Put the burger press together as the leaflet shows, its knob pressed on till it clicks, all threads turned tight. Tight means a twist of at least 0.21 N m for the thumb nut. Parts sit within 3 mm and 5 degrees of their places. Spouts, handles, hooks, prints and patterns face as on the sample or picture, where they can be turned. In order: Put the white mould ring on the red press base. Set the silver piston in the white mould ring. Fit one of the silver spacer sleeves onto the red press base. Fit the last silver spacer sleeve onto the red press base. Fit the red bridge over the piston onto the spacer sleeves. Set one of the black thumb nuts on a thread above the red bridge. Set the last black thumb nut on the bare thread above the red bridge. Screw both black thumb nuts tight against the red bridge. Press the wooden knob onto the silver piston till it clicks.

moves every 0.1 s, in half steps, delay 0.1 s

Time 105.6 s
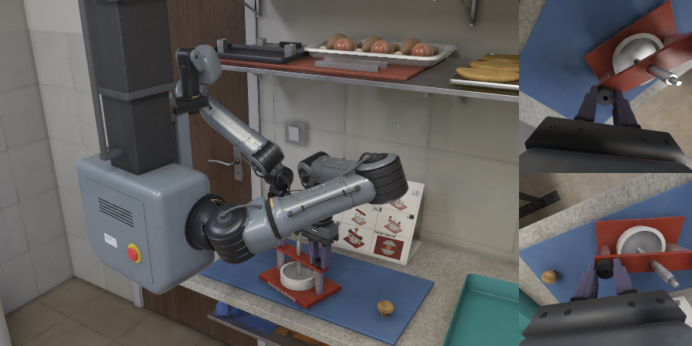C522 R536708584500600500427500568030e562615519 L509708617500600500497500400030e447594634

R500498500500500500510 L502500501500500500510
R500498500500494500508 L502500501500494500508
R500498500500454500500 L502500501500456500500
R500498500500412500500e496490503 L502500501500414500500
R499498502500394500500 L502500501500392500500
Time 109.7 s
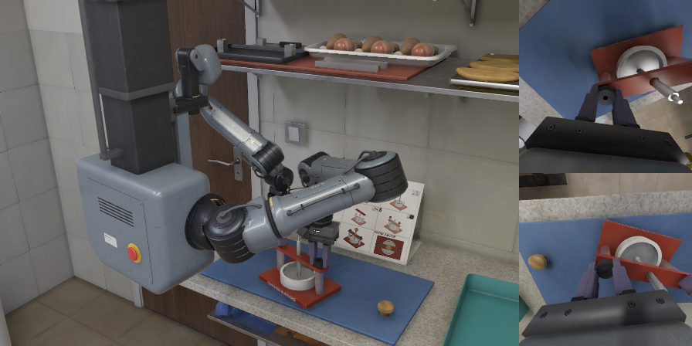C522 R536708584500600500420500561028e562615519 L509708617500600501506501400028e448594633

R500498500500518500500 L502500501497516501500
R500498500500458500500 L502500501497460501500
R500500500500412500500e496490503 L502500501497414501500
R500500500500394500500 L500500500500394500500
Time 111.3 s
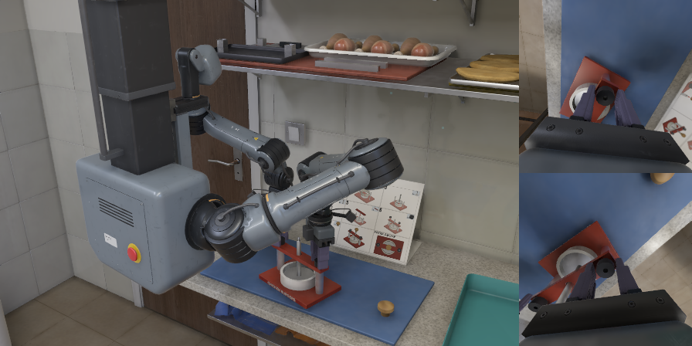C522 R536708584500600500549500413038e559608521 L510708617500600500533500594037e447614649

R500500500500390500500 L500500500500392500500e501496498
R500500500500390500500 L500502500500390500500e499502502
R500500500500400500500e501502498 L501500498500398500500
R500500500500438500500 L501500498500438500500
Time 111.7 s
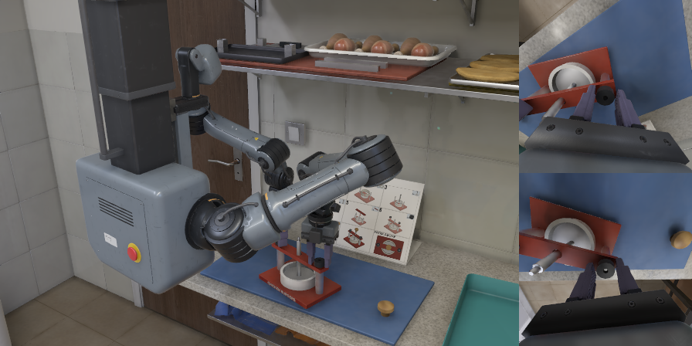C522 R536708584500600500597500476038e558606521 L510708617500600500455500589037e447615649

R500500500500478500500 L500500500500478500500
hold
hold
R500500500500500500482 L500500500500500500483
R500500500500504500500 L500500500500506500500
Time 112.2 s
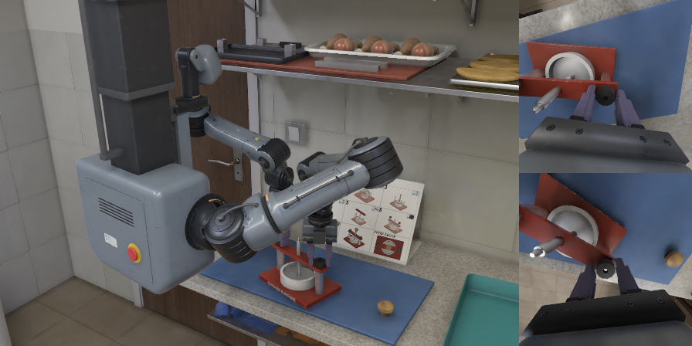C522 R536708584500600500599500485038e558607521 L510708617500600500446500584037e447616649

R500500500500544500500 L500500500500544500500
R500500500500586500500 L500500500500586500500
R500500500500604500500 L500500500500604500500e500470487
R500500500500608500500 L500500500500608500500
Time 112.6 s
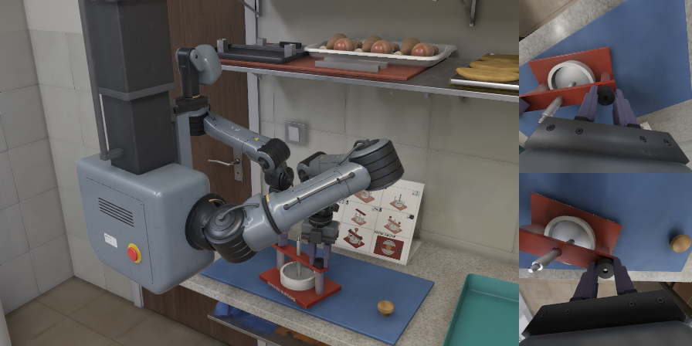C522 R536708584500600500584500445030e560609520 L510708617500600500487500599030e447613648

R500500500500610500500 L500500500500610500500
R500500500500610500500e504510497 L500500500500610500500e499470481
R500500500500610500500 L500500500500608500500
R500500500500608500500 L499500502500608500500e500470479
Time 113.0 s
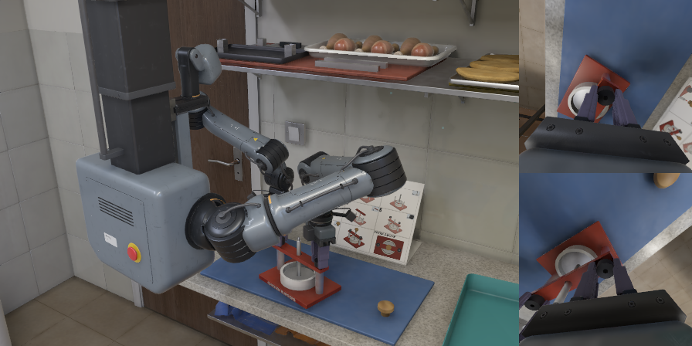C522 R536708584500600500515500401030e561612520 L510708617500600500565500576030e447606644

R500500500500608500500 L499500502500608500500
R500500500500610500500e503508499 L499500502500610500500e501470476
R500500500500610500500 L499500502499610502500
R500500500500608500500 L499500502499608502500
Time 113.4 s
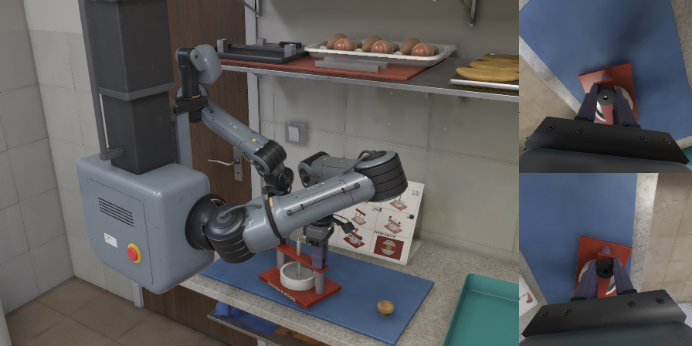C522 R536708584500600500437500422030e562615519 L510708617500600500600500503030e447600639

R499500502500608500500e496490503 L501500503500608500500e503472470
R499500502500610500500e494482503 L501500503499610502500
R500500500500610500500 L501500503499610502500e503486481
R500500500500608500500 L502500501500608500500e501500498
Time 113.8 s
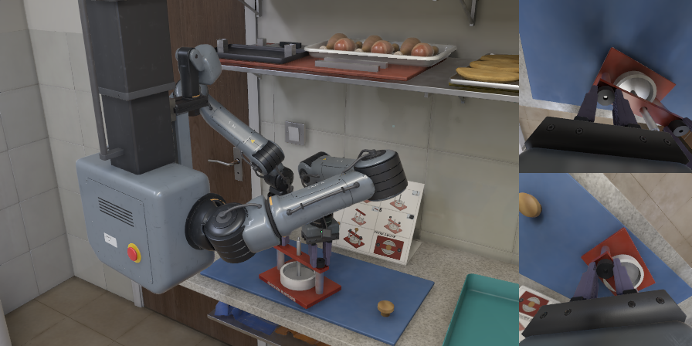C522 R536708584500600500400500494030e561614519 L509708617500600500569500428030e447595634

R500500500500608500500 L502500501500608500500e502500496
R499500502500602500510 L502500501500602500510e503502499
R500500500500566500508 L502500501500564500508
R500500500500518500500 L502500501500516500500
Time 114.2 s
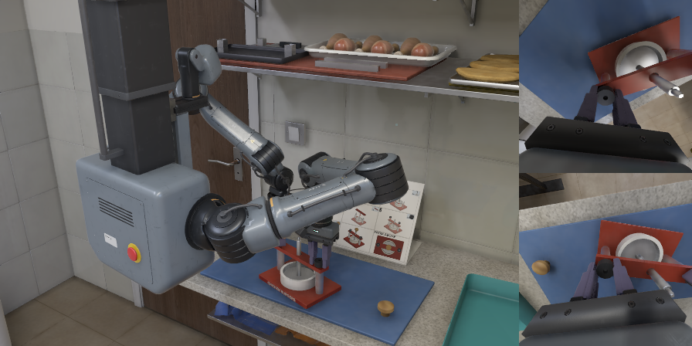C522 R536708584500600500424500565030e562616519 L509708617500600500501500400030e447594634

R500500500500460500500 L502500501500460500500
R500500500500414500500e496490503 L500500500500414500500
R500500500500394500500 L500500500500394500500
R500500500500390500500 L501500498500390500500
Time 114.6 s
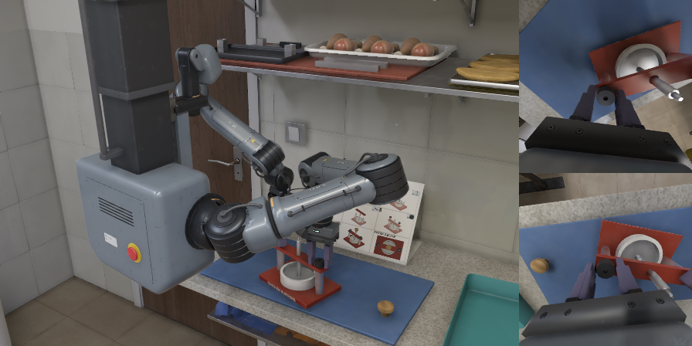C522 R536708584500600500405500531038e562614519 L510708617500600500539500408038e447599638

R500500500500390500500e494486503 L501500498500392500500
R500498500500390500500 L500500500499392502500
R500500500500392500500 L500500500499390502500
R499500502500392500500e495486504 L500500500502390501500e502526517
